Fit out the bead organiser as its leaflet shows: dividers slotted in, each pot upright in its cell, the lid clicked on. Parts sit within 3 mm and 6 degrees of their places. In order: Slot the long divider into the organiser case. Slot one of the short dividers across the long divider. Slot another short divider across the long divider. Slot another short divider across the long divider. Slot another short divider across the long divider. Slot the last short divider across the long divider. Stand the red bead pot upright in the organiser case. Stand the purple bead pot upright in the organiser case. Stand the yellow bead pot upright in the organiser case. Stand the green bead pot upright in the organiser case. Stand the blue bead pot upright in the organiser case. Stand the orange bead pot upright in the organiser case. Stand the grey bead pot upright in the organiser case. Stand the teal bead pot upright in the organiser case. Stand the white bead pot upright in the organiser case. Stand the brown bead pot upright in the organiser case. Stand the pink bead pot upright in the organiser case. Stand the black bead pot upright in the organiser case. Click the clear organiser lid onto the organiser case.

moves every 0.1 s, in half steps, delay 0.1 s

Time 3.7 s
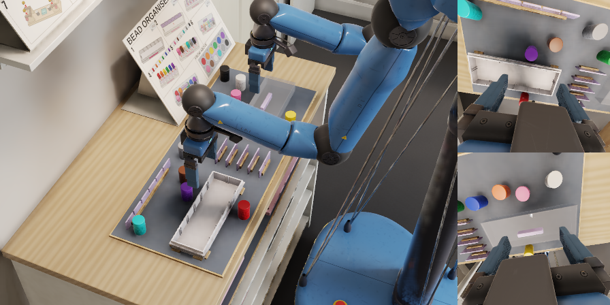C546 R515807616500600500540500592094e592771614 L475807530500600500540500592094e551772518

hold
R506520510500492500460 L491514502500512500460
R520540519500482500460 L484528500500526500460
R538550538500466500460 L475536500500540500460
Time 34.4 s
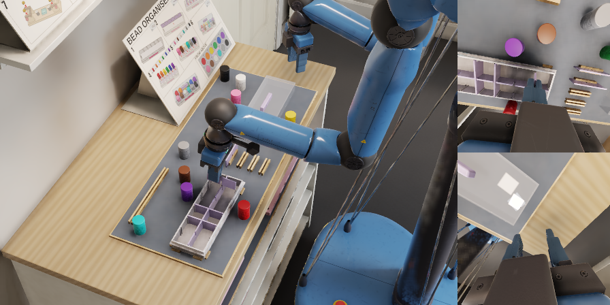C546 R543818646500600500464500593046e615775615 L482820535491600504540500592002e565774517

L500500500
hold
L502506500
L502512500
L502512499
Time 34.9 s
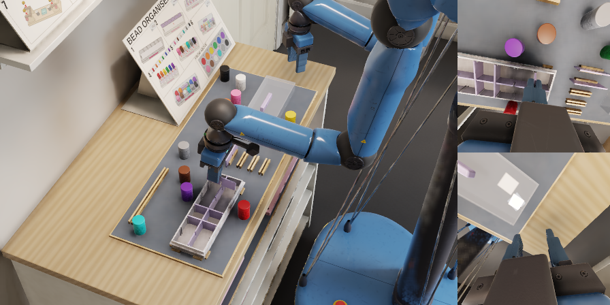C546 R543818646500600500464500593046e615775615 L482820535492600504540500592002e565774517

L504506499
L502508499497500495500
L500512500495500488500
L500520500495500486500
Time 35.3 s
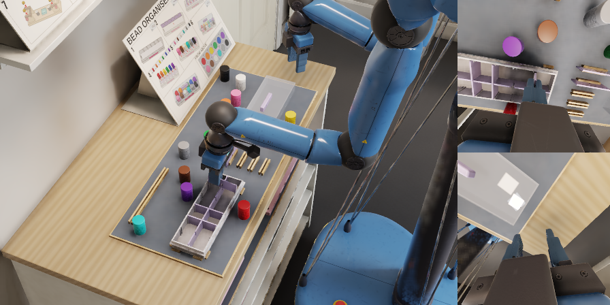C546 R543818646500600500464500593046e615775615 L483822535493600503540500592002e565774517

L500524502496500491500
L500522500
L500518500
L500512500500500500500
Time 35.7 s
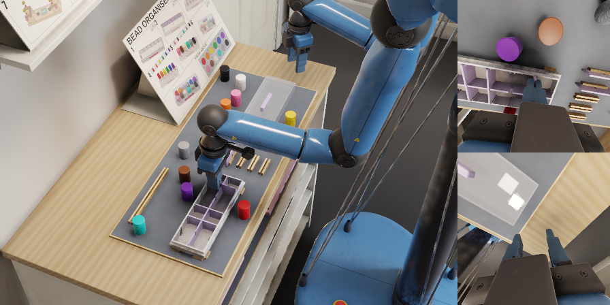C546 R543818646500600500464500593046e615775615 L483827535500600500540500592002e561774518

L500506500
hold
L500502500
hold
hold
L500502500500500500520
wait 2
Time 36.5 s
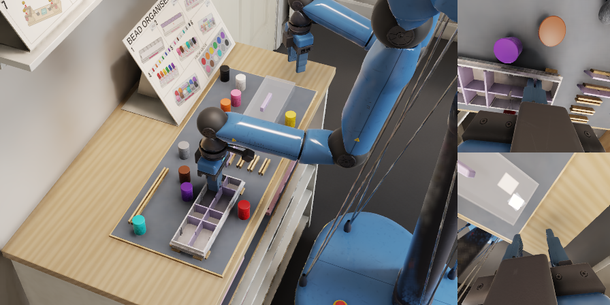C546 R543818646500600500464500593046e615775615 L483829535500600500540500592002e560774518

hold
hold
hold
hold
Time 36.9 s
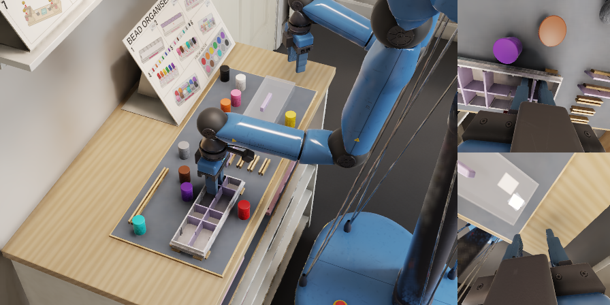C546 R543818646500600500464500593046e615775615 L482829535500600500540500592022e560774518

hold
L500490500
L500472500500498500500
L502460507500482500500
L506458518500460500500
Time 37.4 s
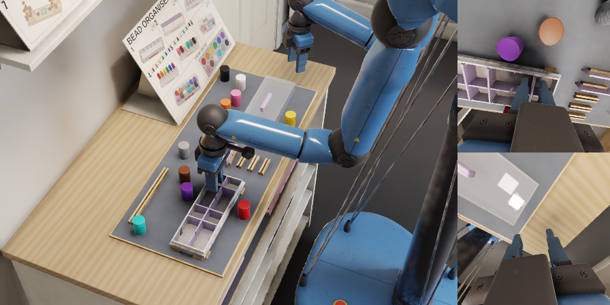C546 R543818646500600500464500593046e615775615 L483825535500600500538500593022e560774518

L510464527500444500500
L512476534500436500500
L515486537500434500500
L513492536500434500500
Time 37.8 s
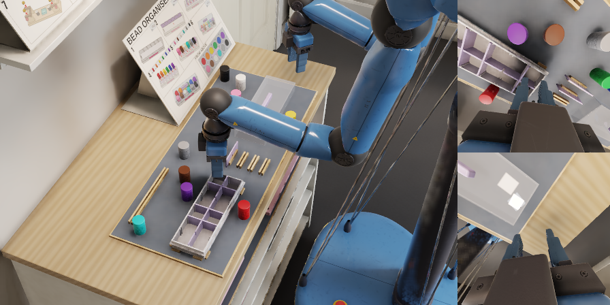C546 R543818646500600500464500593046e615775615 L485819542500600500496500600022e560774519

L513498536500434500500
L513500536502434500500
L513500536502434500500
L515500539500434500500
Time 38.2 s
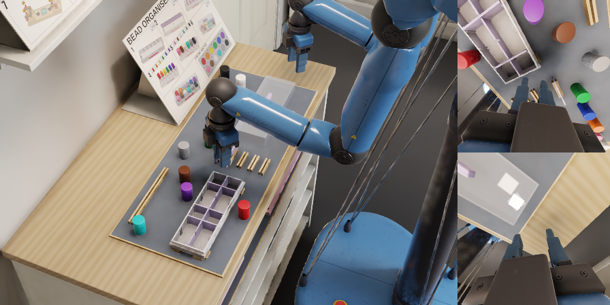C546 R543818646500600500464500593046e615775615 L488818550500600500448500585022e561774520

L514502541500436498500
L514506541502438500500
L514510534502448500500
L511516523500464500500
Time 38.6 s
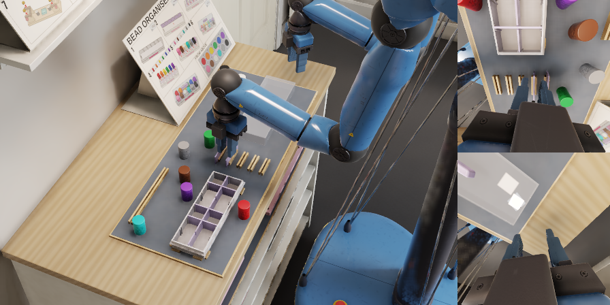C546 R543818646500600500464500593046e615775615 L491819559500600500415500552022e561774522

L505516514500480500500
hold
hold
hold
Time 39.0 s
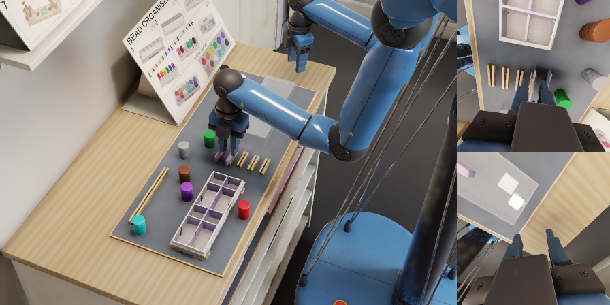C546 R543818646500600500464500593046e615775615 L492822561500600500409500540022e561774522

hold
L500510500
L500520500
L500526500
L500526500
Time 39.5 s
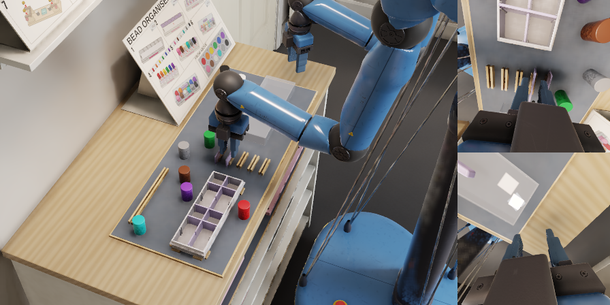C546 R543818646500600500464500593046e615775615 L492824561500600500409500541022e561774522

L502524500
L500520500
L500512500
hold
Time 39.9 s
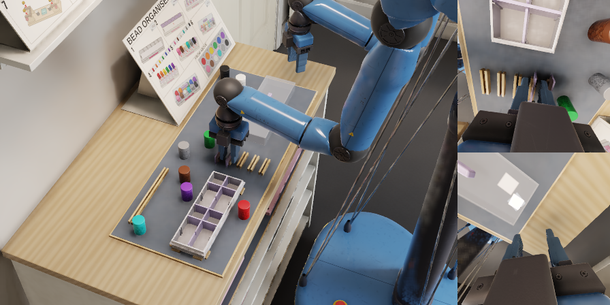C546 R543818646500600500464500593046e615775615 L492829561500600500409500541022e561774522

L500500500
hold
L500500498500498500478
hold
hold
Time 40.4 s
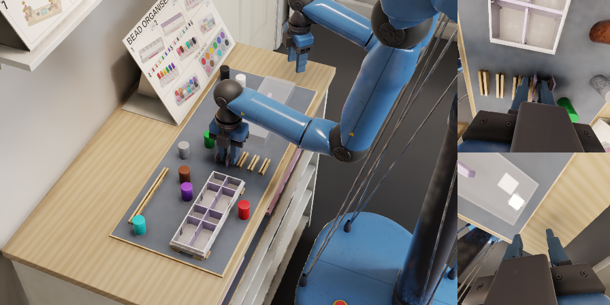C546 R543818646500600500464500593046e615775615 L492830561500600500408500540022e562774522

hold
hold
hold
L500496500
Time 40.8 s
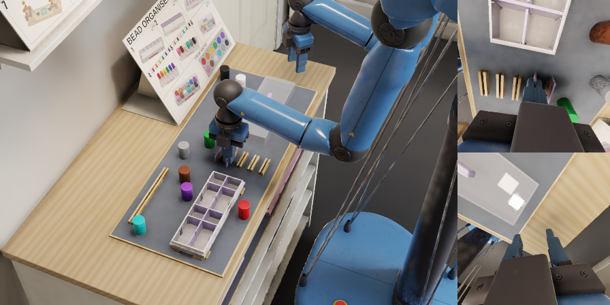C546 R543818646500600500464500593046e615775615 L492830561500600500408500540002e562774522

L500478500
L500458500
L497444489500504500500
L492440475500510500500
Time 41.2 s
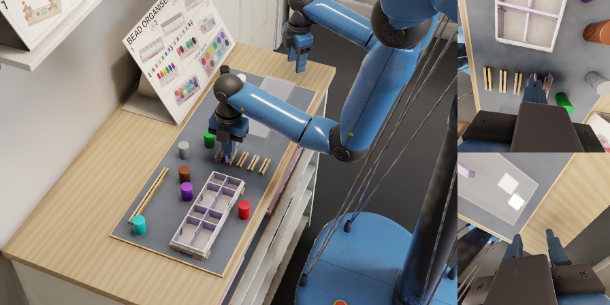C546 R543818646500600500464500593046e615775615 L492824561500600500408500540002e561774522

L487456462500530498500
L483476452500552498500
L482490450500562500500
L483496452498564501500
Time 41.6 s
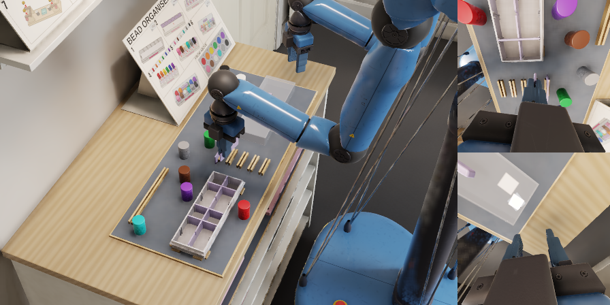C546 R543818646500600500464500593046e615775615 L488815552500600501423500564002e560774521

L485498455498564501500
L486500457500566500500
L484500457500566502500
L484500457501566504500
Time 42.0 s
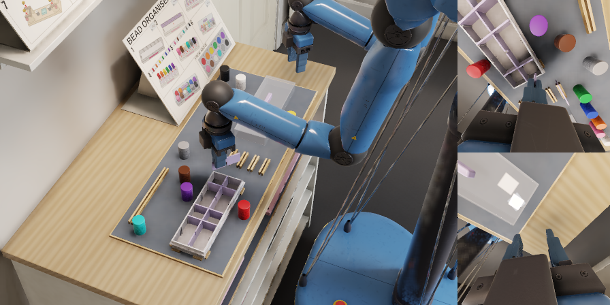C546 R543818646500600500464500593046e615775615 L485815542500600501464499593002e560774519

L483500454500566506500
L483502454500564508500
L481506454500562508500
L482510456498558508500
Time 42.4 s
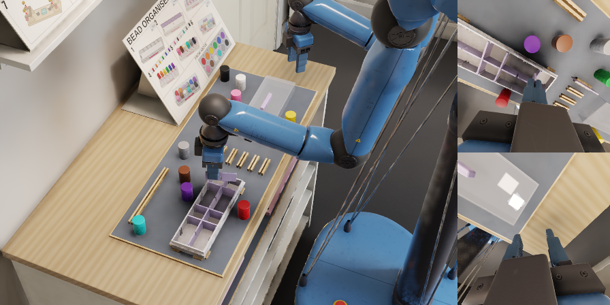C546 R543818646500600500464500593046e615775615 L481816532496600503512498599002e561774518

L487518468498544508500
L492522482499526506500
L496514491499512504500
L500504498
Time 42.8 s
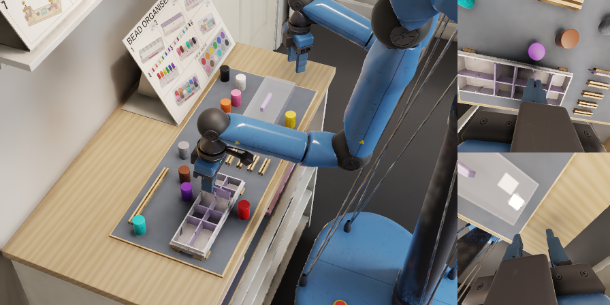C546 R543818646500600500464500593046e615775615 L478819526492600503539500592002e562774516

hold
hold
L500508500
L500514500
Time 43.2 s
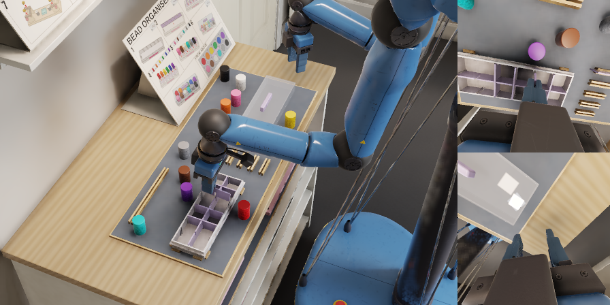C546 R543818646500600500464500593046e615775615 L479820526491600503540500592002e562774516

L502512500
L502506499500500498500
L502508499500500494500
L500512500495500488500
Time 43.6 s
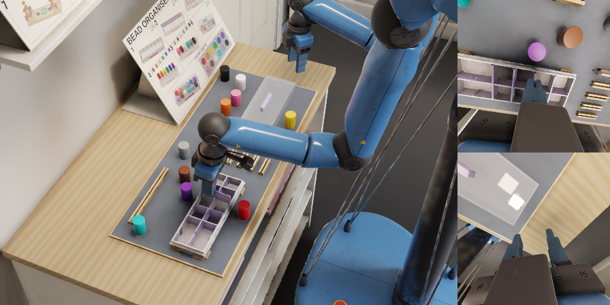C546 R543818646500600500464500593046e615775615 L479822526492600504540500592002e563774516

L500520500495500488500
L500524500496500491500
L500522500
L500518500
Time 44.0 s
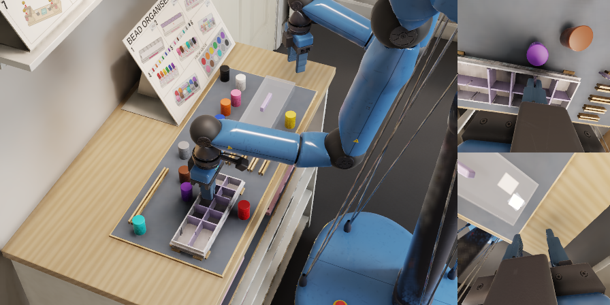C546 R543818646500600500464500593046e615775615 L478827526500600500540500592002e558773517

L500512500500500500500
L500508500
hold
hold
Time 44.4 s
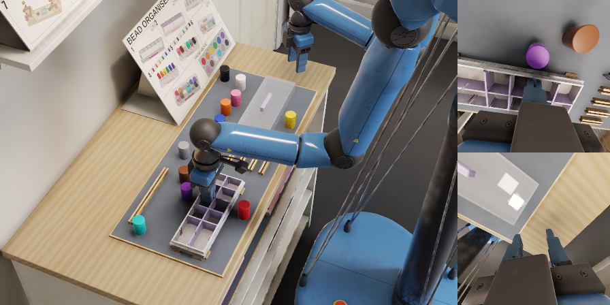C546 R543818646500600500464500593046e615775615 L478829526500600500540500592002e558773517

L500504500500500500520
hold
hold
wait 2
L500500500
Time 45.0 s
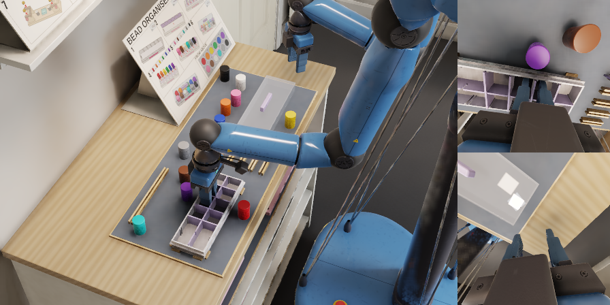C546 R543818646500600500464500593046e615775615 L478830526500600500540500592022e558773517

L502488500500498500500
L502468500500496500500
L501456513500482500500
L504452532500458500500
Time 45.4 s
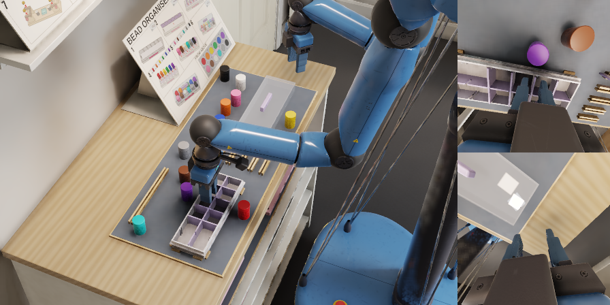C546 R543818646500600500464500593046e615775615 L479825526500600500537500593022e558773517

L507460547500442500500
L507476553500436500500
L509490554500434498500
L510496552500434498500
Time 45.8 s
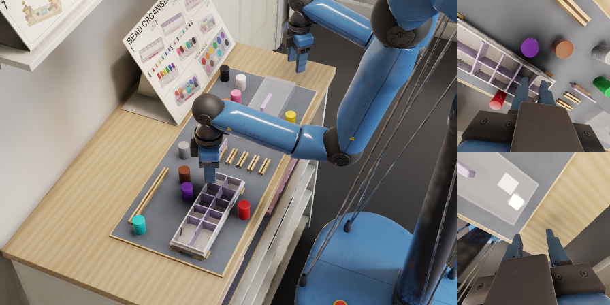C546 R543818646500600500464500593046e615775615 L480818537500600500494500600022e557773519

L510498552500436500500
L508500551502436500500
L508500551502434500500
L509500554500434500500
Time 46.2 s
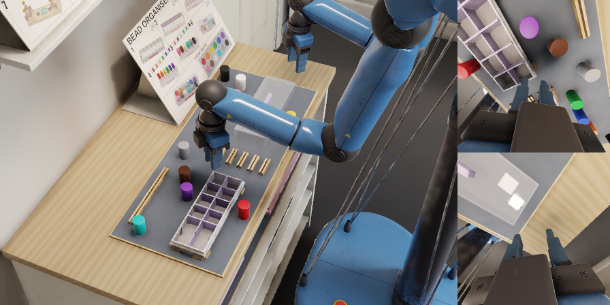C546 R543818646500600500464500593046e615775615 L482818548500600500447500585022e556773521

L509502556500436500500
L508504558502438500500
L508510551502450500500
L507518537500466500500
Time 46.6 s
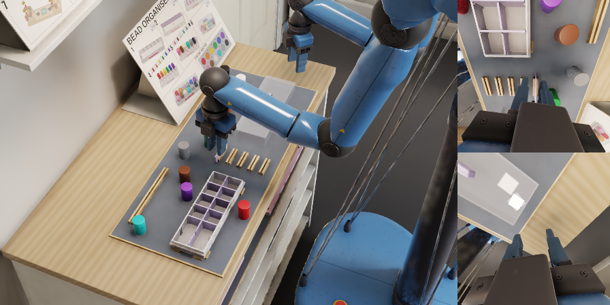C546 R543818646500600500464500593046e615775615 L484819561500600500414500551022e555772525

L503516519500480500500
L500508506
hold
hold
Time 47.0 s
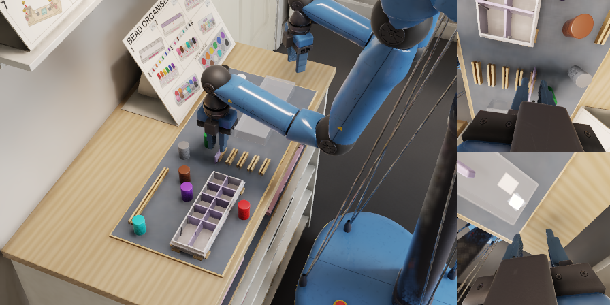C546 R543818646500600500464500593046e615775615 L484822564500600500408500540022e554772526

hold
L502510500
L502520500
L500524500
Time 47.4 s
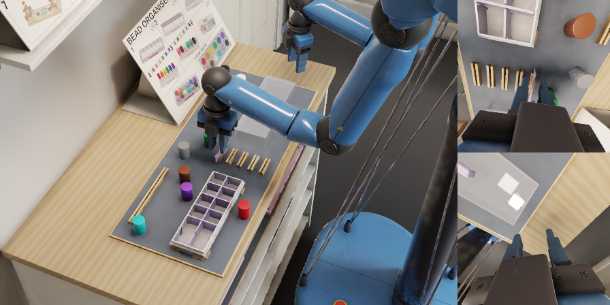C546 R543818646500600500464500593046e615775615 L485823564500600500409500540022e554772526

L500526500
L500524500
L500522500
L500512500
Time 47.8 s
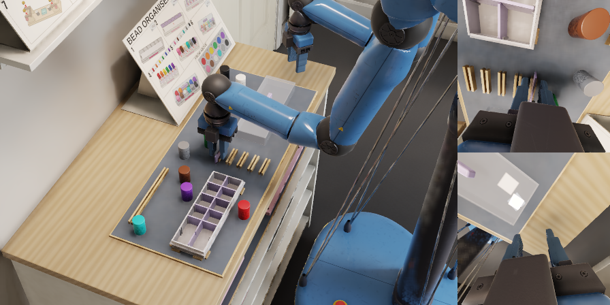C546 R543818646500600500464500593046e615775615 L485828564500600500409500540022e555772526

hold
hold
L500500500500498500478
hold
hold
